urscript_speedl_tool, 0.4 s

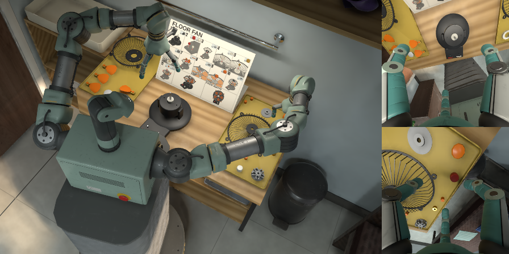R 479 1298 885, -1 100 -1, 84 0 -54, 87, tips 0 -57 147, 42 24 147, -42 24 147. L -77 1061 974, 0 100 0, 97 0 -24, 142, tips 0 82 147, 71 -41 147, -71 -41 147. Base. Camera 2167, 4 84 54, 100 -5 0

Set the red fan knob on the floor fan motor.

speedl(in_tool([0.034, 0.027, 0.054, 0.01, 0.02, -0.10]), a=5) # right
rq_move(158) # right
set_thumb([0.000, 0.032, 0.000]) # right
set_index([-0.032, -0.017, 0.000]) # right
set_middle([0.032, -0.017, 0.000]) # right
speedl(in_tool([0.000, 0.000, 0.000, 0.00, 0.00, 0.00]), a=5) # left
rq_move(0) # left
set_thumb([0.000, 0.000, 0.000]) # left
set_index([0.000, 0.000, 0.000]) # left
set_middle([0.000, 0.000, 0.000]) # left
set_base([0.000, 0.000, 0.000])
